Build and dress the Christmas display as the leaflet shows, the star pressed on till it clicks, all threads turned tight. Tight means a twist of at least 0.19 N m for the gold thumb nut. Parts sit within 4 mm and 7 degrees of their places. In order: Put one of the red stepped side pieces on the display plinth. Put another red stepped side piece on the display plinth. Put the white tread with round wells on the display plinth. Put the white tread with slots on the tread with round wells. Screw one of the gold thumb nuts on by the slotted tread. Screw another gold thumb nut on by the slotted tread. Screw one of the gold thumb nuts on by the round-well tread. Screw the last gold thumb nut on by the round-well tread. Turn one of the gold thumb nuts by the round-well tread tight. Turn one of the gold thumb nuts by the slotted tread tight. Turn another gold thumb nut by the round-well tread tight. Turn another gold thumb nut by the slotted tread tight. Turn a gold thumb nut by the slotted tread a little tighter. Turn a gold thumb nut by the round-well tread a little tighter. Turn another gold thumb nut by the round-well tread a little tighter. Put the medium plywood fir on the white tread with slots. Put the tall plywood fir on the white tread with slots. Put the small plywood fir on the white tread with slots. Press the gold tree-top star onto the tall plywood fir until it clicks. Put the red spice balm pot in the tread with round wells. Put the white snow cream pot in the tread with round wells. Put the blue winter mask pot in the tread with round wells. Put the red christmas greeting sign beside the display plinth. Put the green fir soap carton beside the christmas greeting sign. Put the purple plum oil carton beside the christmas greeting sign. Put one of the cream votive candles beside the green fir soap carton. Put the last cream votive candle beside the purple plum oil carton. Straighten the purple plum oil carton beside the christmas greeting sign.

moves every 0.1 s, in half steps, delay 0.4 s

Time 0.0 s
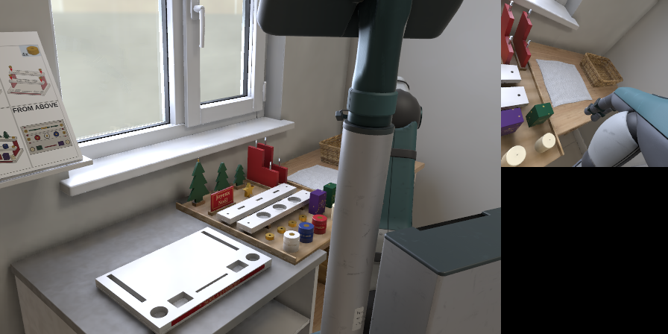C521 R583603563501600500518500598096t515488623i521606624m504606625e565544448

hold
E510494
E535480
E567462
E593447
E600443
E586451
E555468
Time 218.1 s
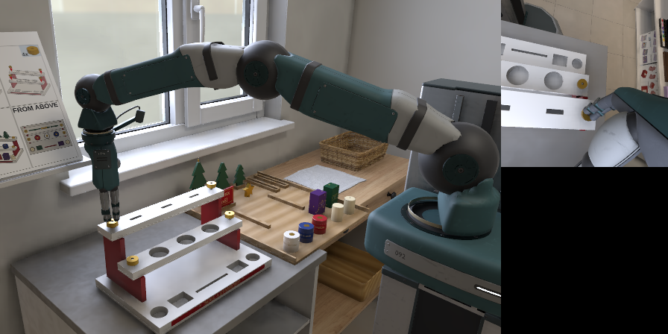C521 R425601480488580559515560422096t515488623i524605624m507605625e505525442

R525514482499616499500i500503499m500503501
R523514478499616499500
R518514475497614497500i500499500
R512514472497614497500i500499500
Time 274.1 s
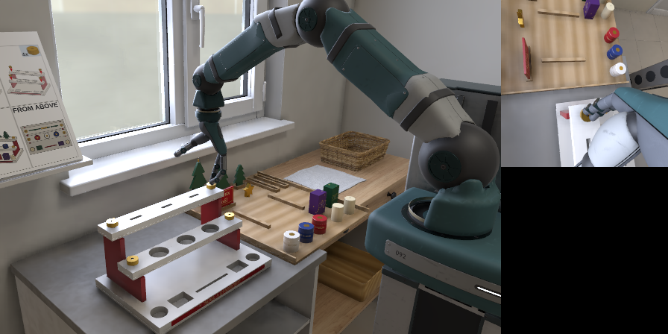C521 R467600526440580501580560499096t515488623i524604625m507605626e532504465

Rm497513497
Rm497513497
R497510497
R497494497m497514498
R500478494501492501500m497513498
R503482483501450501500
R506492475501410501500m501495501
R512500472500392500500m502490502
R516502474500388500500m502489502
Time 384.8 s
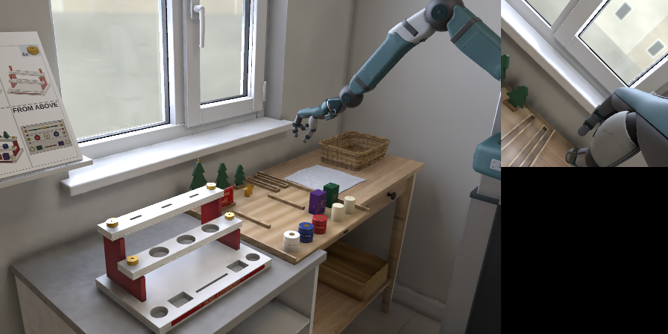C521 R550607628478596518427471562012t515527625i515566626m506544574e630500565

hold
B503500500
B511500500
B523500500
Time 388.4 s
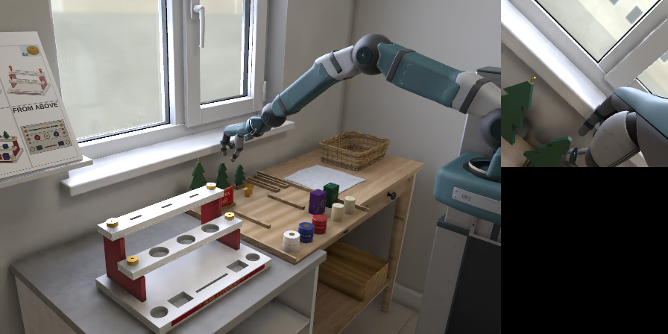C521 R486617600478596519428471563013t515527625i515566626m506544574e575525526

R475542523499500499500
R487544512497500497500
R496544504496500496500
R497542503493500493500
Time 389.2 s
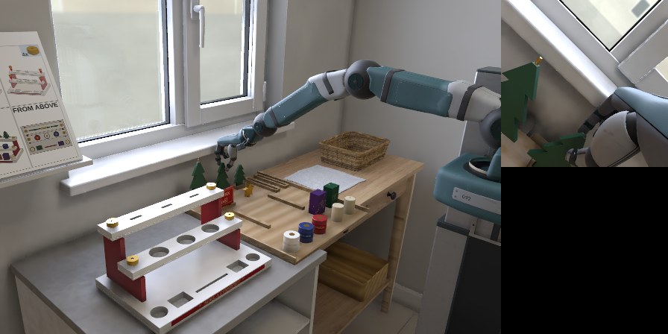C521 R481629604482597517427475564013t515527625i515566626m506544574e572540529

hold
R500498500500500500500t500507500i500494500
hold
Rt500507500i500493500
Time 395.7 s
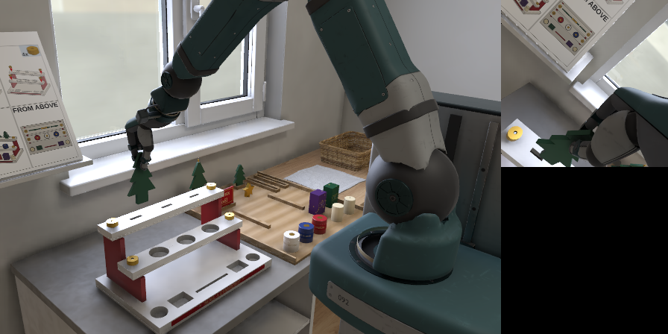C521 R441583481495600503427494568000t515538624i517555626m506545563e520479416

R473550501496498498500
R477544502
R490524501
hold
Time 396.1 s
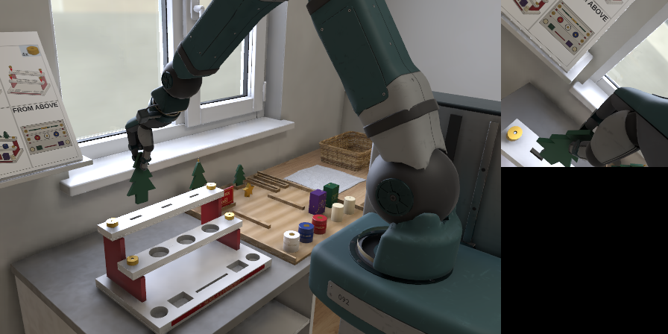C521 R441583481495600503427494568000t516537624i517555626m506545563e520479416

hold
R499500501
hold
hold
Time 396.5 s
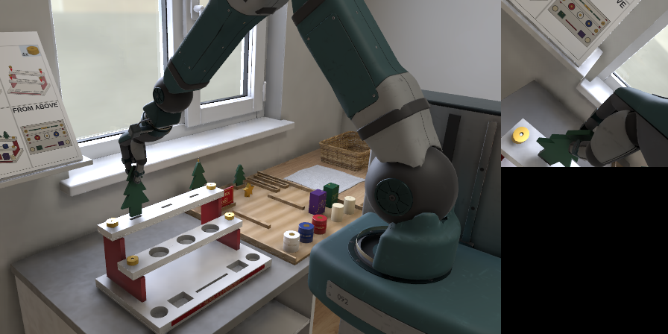C521 R437591482496600501426496567000t516537624i517555626m506545563e515484419

R501502501
R500506503
R500508503
R500510500
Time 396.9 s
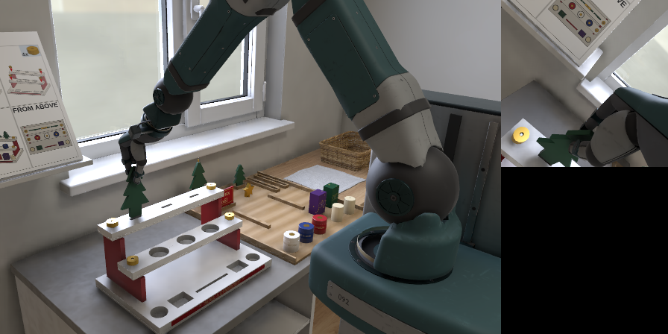C521 R437591482496600502426496567000t516537624i517555626m506545563e515484420

hold
hold
hold
R499506499
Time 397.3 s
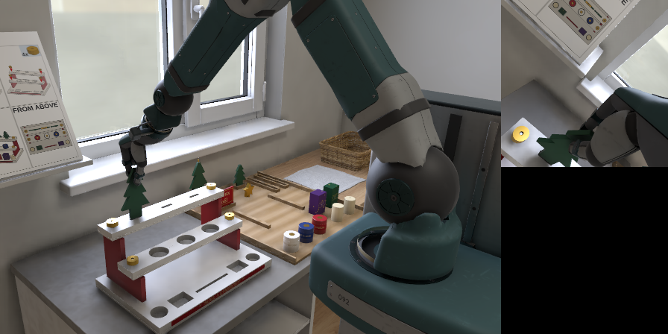C521 R437593482496600502426496567000t516537624i517555626m506545563e514485420

R497510497
R497512497
R499512496
hold
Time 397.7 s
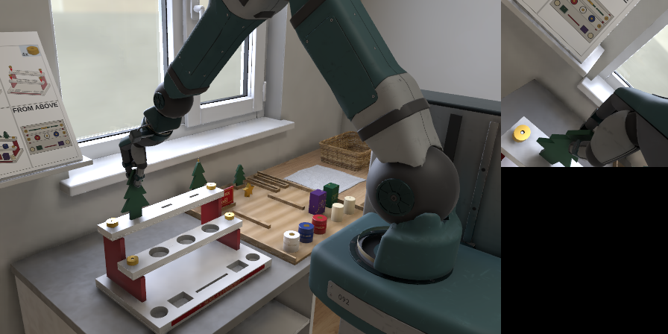C521 R437594482496600502426496567000t516537624i517555626m506545563e514485420

Rt501511497
hold
hold
Rt501505498i501494498
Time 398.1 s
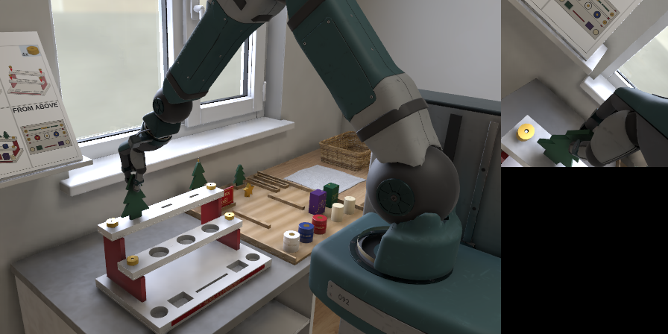C521 R437596481496600501426496567000t516537624i517555626m506545563e513486421

Rt501500500i500499500
Rt500498500i500502500
Rt500496500i499504500
Rt500490499i499510499m500500502
Ri499510499m500497504
Rt499494500i499507500m500500505
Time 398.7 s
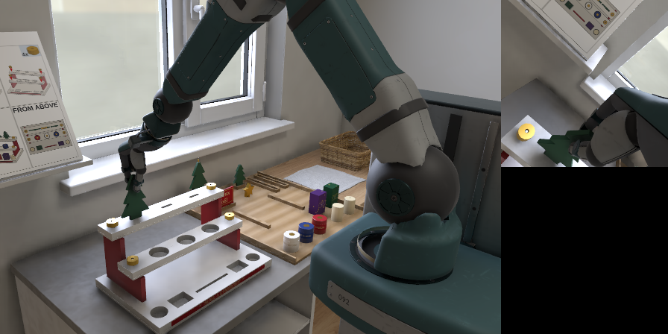C521 R437596481496600501426496567000t516537624i517556626m506545563e513486421

Rt499498500m500498506
R500490500m500500507
R500470500t500501500i500499500
R500454500m500501504
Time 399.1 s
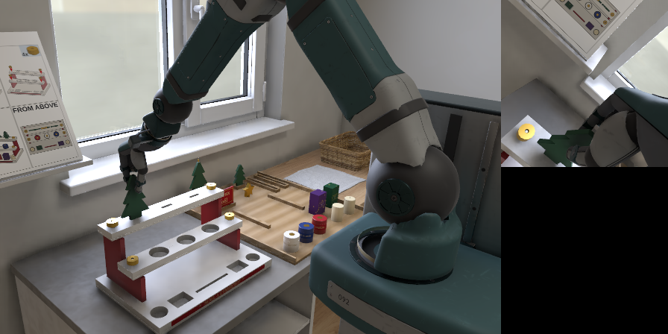C521 R437596481496600501426496567011t516529624i516564625m506544565e513486421

R500450500501500501500
R494444505512498510500
R485436517530496529500
R485448517532496531500
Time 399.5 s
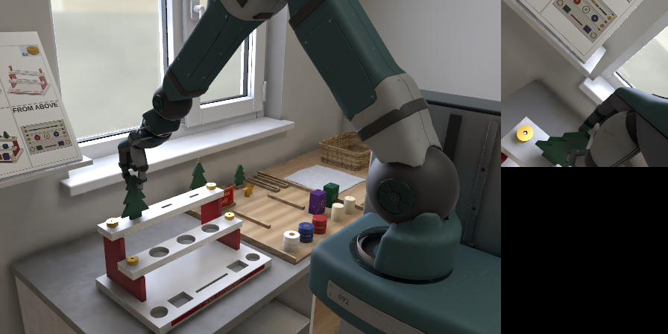C521 R437593481496600501426496567013t515527624i515567626m506543572e514485420

R491474508516498517500
hold
R499502501500500500500
hold
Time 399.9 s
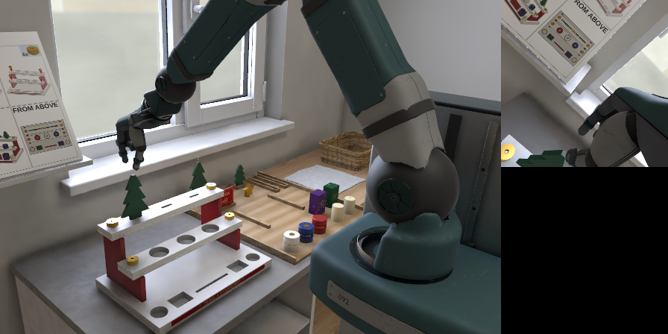C521 R434579484482597515427476564013t515527624i515567626m506543574e520479415

B498500500
B491500500
B480500500
B469500500
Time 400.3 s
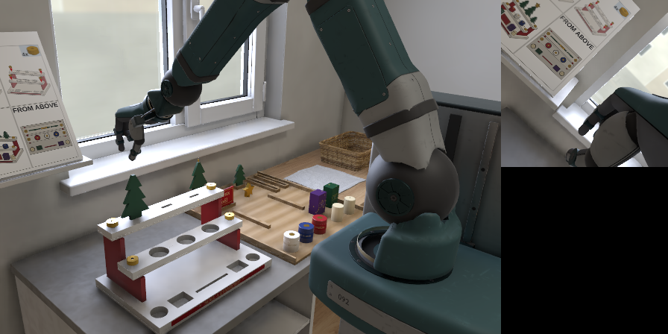C521 R433577485478596519428471562013t515527624i515567626m506543574e520479415

B460500500
B452500500
B446500500
B440500500
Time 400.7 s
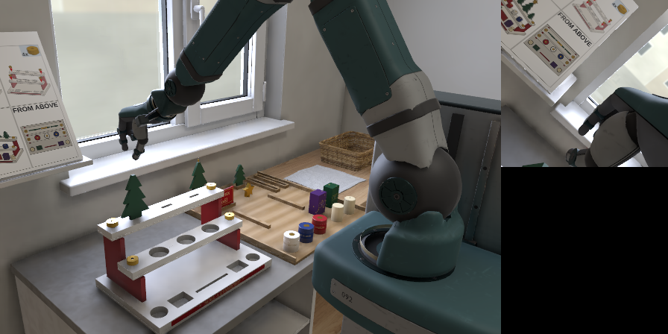C521 R437577489478596520427471562013t515527624i515567626m506543574e525479421

B436500500
B433500500
B433500500
B434500500
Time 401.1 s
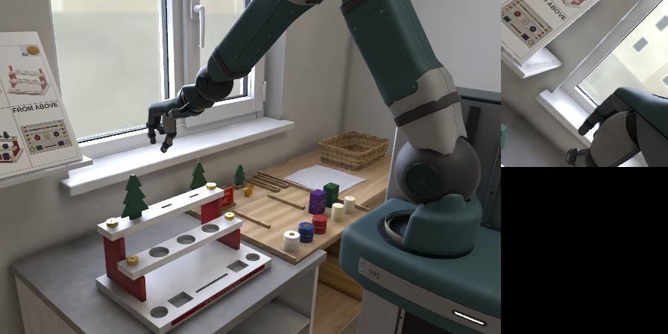C521 R452577505478596519428471562013t515527624i515567626m506543574e541479438

B437500500
B441500500
B448500500
B456500500
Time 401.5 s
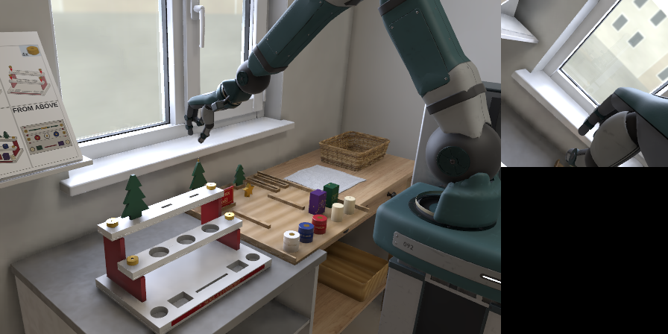C521 R470577524478596519428471562013t515527624i515567626m506543574e556479454

B464500500
B473500500
B484500500
hold
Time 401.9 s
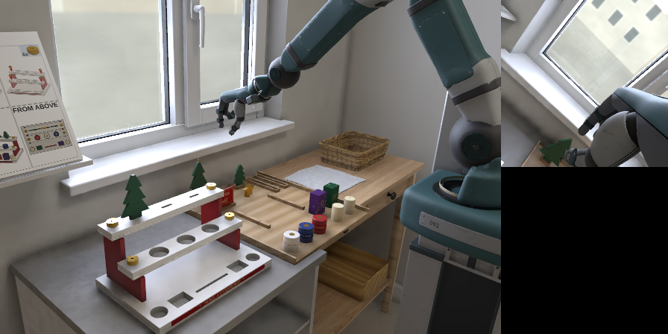C521 R490577544478596519428471562013t515527624i515567626m506543574e577479476

hold
hold
hold
hold
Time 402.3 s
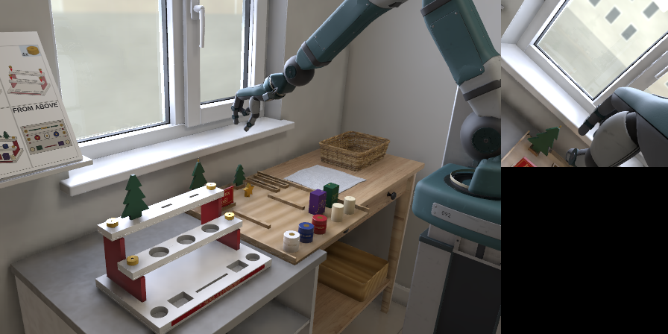C521 R496577552478596519428471562013t515527624i515567626m506543574e583479481

hold
R494504503
R472528526
R448556552
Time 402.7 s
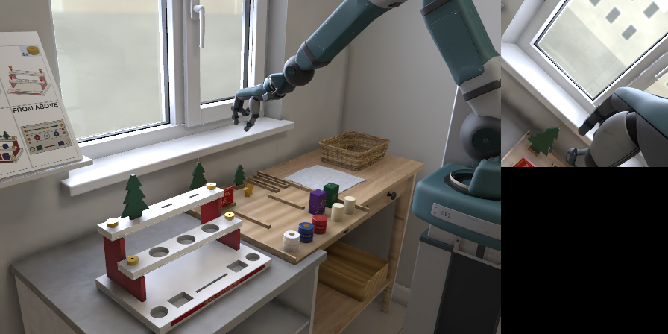C521 R496577551478596519428471562013t515527624i515567626m506543574e583479481

R434570565
R434570565
R436566563501502501500
R436566563
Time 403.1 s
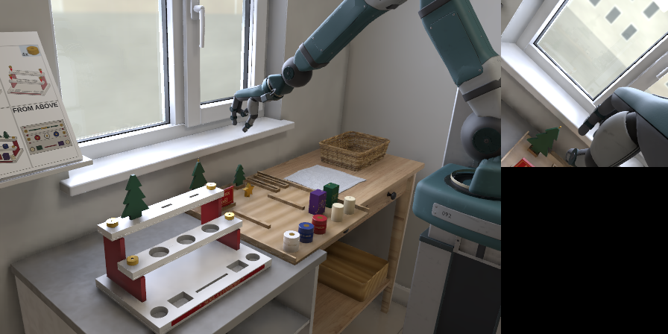C521 R494579553478596519428471562013t515527624i515567626m506543574e580482484

R434570565
R439564558
R464538534
R488512511
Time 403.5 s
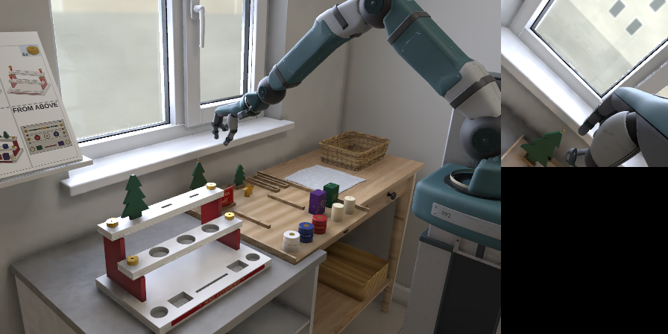C521 R480594567479596519428472563013t515527624i515567626m506543574e566498496

hold
R500498500
R496502504
R485512514
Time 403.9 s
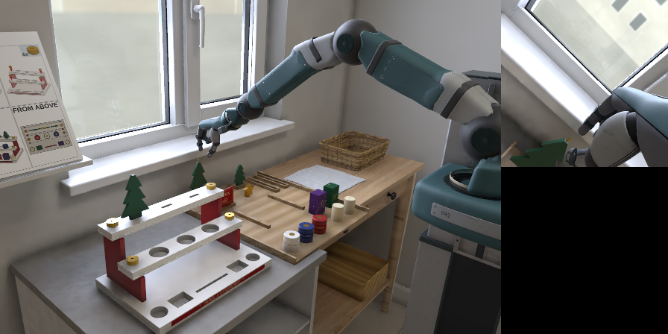C521 R468607579479596519428472563013t515527624i515567626m506543574e558517504

R475524523
R477534522
R484538515499500499500
R493538507499500499500
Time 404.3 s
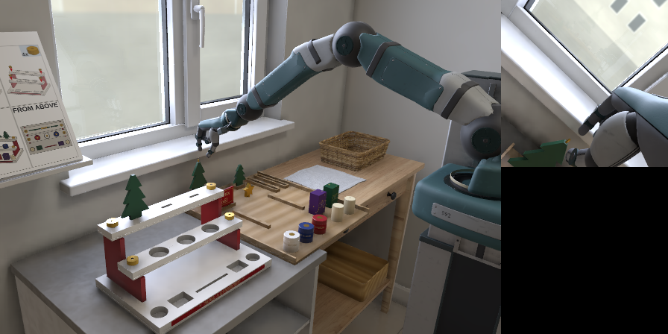C521 R467607580479596520428471563013t515527624i515567626m506543574e557520505

R499540501497500497500
R500538500496500496500
R500534500492500491500
R501522501486500485500
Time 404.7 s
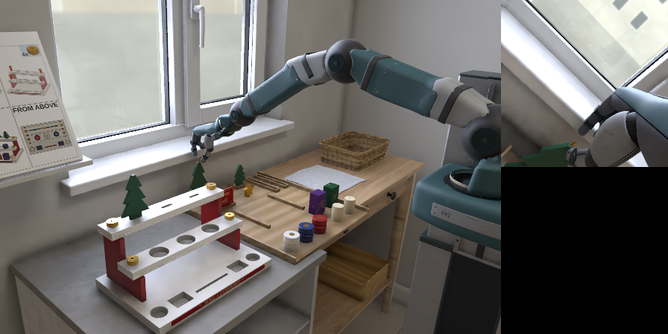C521 R463614584479596519428472563013t515527624i515567626m506543574e555528507

R501510501484500483500
R501504499489500488500
R501500499496500496500
hold
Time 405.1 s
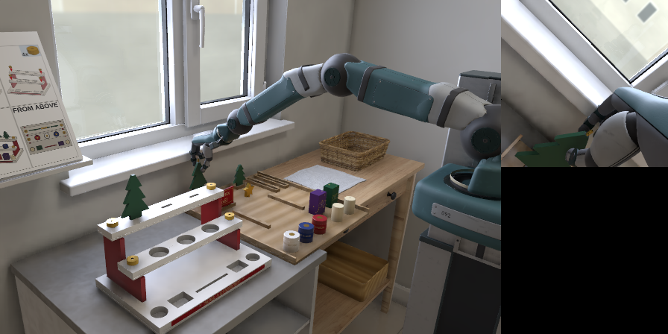C521 R463622584484597515427478564013t515527624i515567626m506543574e553536508

R500500500t500504500i500495500
hold
Rt500504500i500494500
Rt500503500i501494500
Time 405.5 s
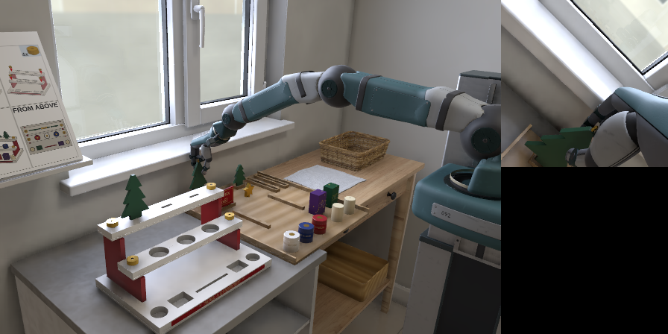C521 R463624583492599507426489566013t515527624i515567626m506543574e553542509

Rt500503500i501494500
Rt500503500i501494500
Rt500504500i501494500
Rt500504500i501494499
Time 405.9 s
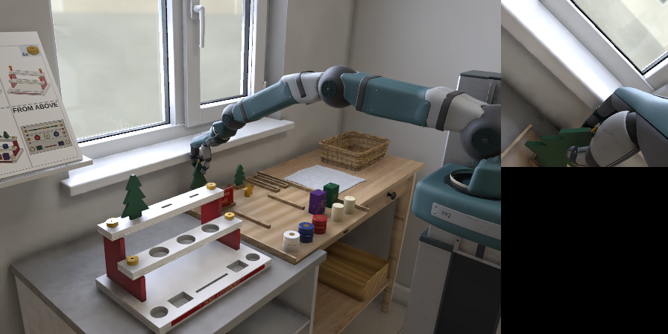C521 R463624583492599507426489566006t515531624i515561626m506543574e553542509

Rt499500500i500497499
Rt500504499i500494498m500500499
Rt501509497i501491497m500500497
Rt501511496i502490496
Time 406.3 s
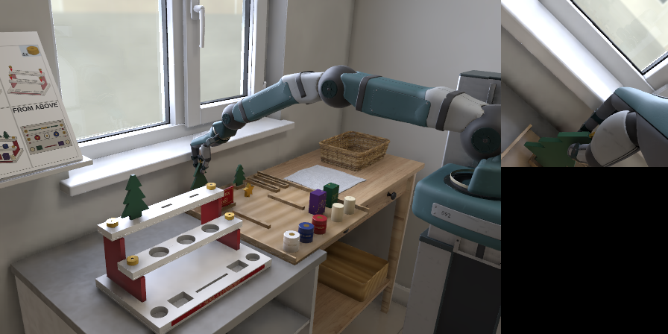C521 R463624583492599507426489566000t515534624i516556626m506543574e553542509

Rm500500497
Rt501511497i502489496m500500497
Rm500500497
Rm500500497
hold
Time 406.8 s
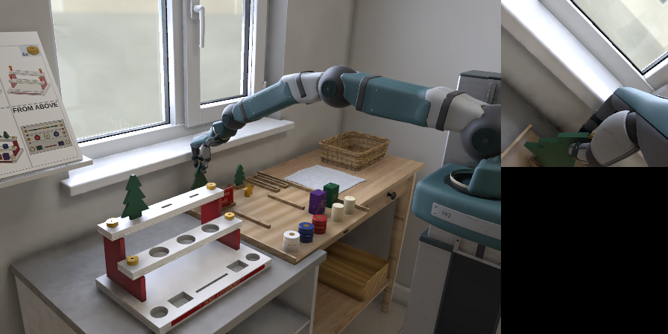C521 R463624583492599507426489566000t515535624i517553625m506544571e553542509

R500496500m500500497
R501478499
R504454496m500500497
R516432485
R532422473
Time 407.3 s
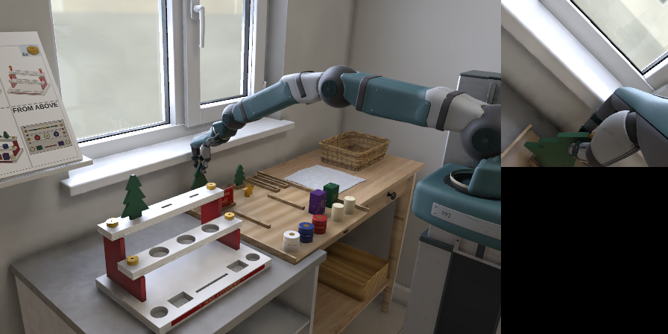C521 R463624583492599507426489566000t515536624i517553626m506544567e553542509

R548420458499500499500m500501498
R561426448497500497500
R568434441
R574442439496500496500
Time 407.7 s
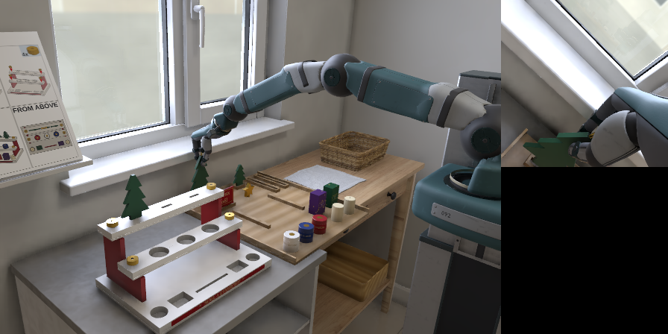C521 R466613581492599508426489566000t515535624i517553626m506544564e555526506

R575444437495500494500
R575444437495502494500
R575446437
R577446436496502496500
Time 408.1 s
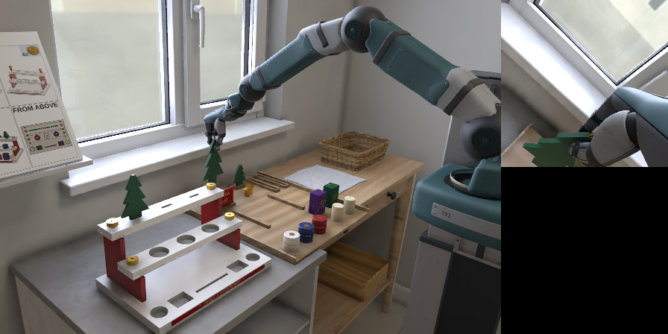C521 R477599572492599507426490566000t515535624i517553626m506545563e562506500

R577446436495502494500
R571448441
R543468464496500496500
R516490488
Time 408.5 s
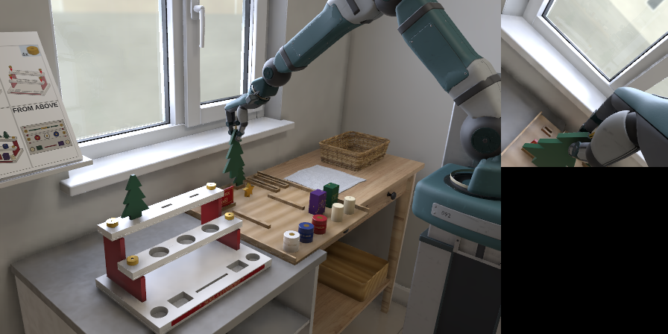C521 R496586556495600505426493567000t515535624i517553626m506545563e578484486

hold
hold
hold
B506500500
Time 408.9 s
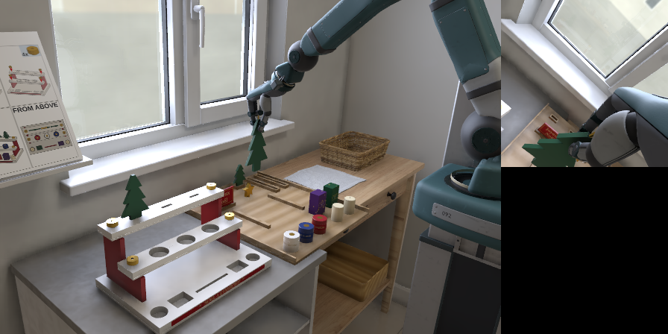C521 R508577546497600503426496568000t515535624i517553626m506545563e587476478

B517500500
B529500500
B539500500
B548500500
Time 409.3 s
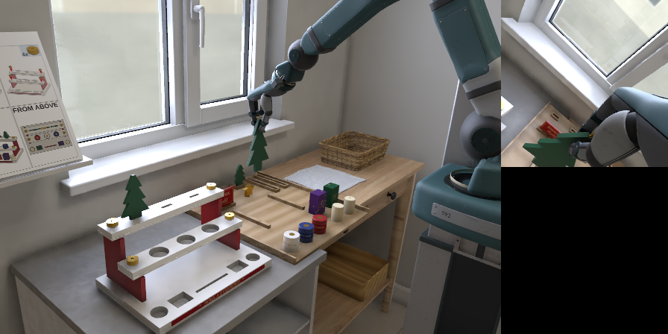C521 R508577546498600502426497568000t515535624i517553626m506545563e587477479

B556500500
B561500500
B564500500
B565500500
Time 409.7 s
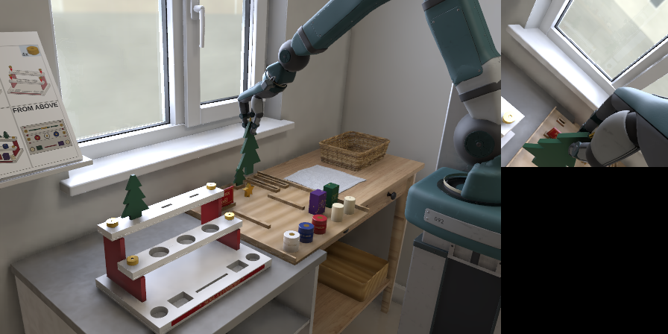C521 R498577536498600502426497568000t515535624i517553626m506545563e575477466

B563500500
Rt502511496i501490496 B558500500
B552500500
B544500500
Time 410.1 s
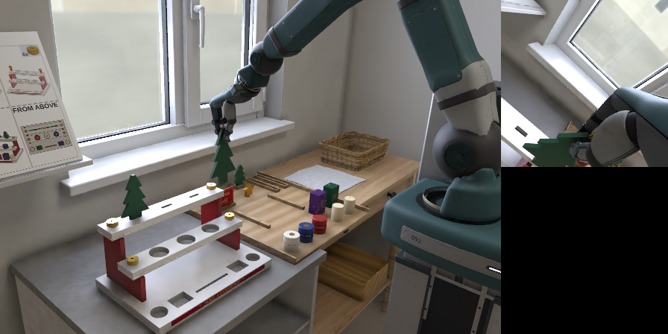C521 R482577518498600502426497568000t515535624i517553626m506545563e561477451

B534500500
B523500500
B511500500
hold
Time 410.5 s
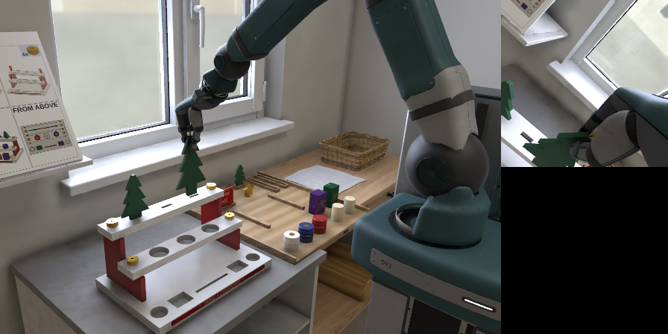C521 R464577500498600502426497568000t515536624i516554626m506545563e543477433

hold
R484514524503502503500 B500500500
R466526540503504506500
R475528532501502504500
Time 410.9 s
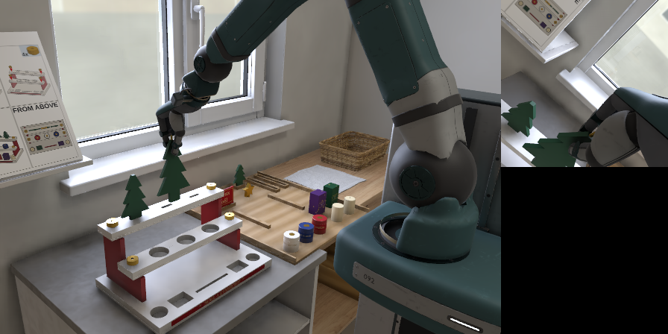C521 R456577492498600502426497568000t515536624i516554626m506545563e536477425

R491520514
R501508501501500501500
hold
hold
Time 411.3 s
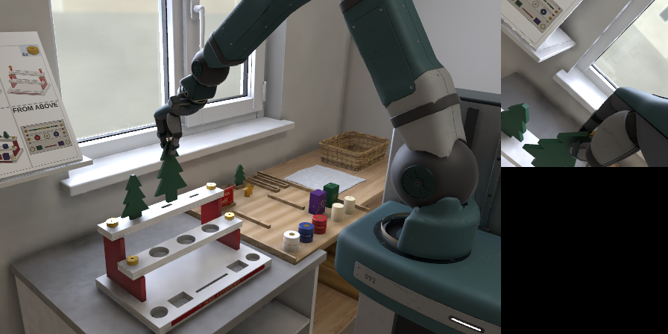C521 R452581497496600503428495569000t515536624i516554626m506545563e531480430

hold
R499502499501500501500
R497504497
R499508499501500501500
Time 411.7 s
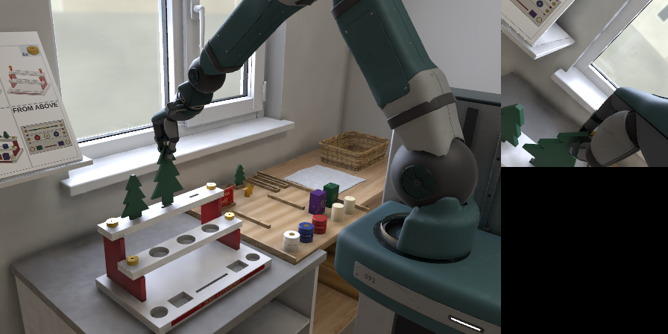C521 R452583498495600504428494569000t515536624i516554626m506545563e531481430

R500510500
R500508500
hold
hold
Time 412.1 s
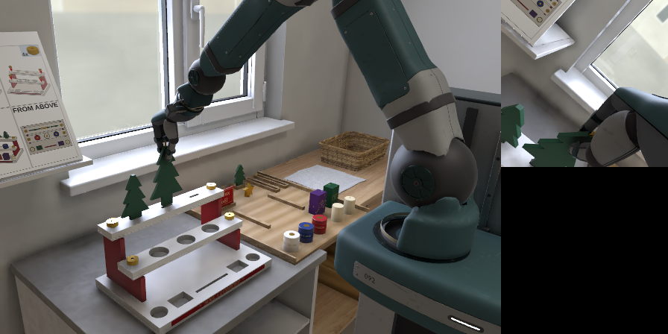C521 R452583498494600504428493569000t515536624i516554626m506545563e531481430

hold
hold
hold
hold
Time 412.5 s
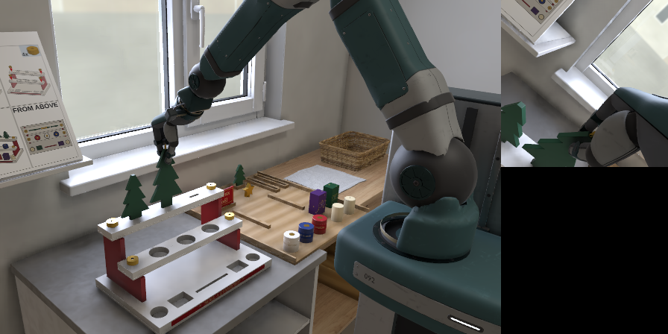C521 R452585498494600505428492569000t515536624i516554626m506545563e530482431

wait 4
R499504499
R499510499
R499512499
R499512499
hold
hold
hold
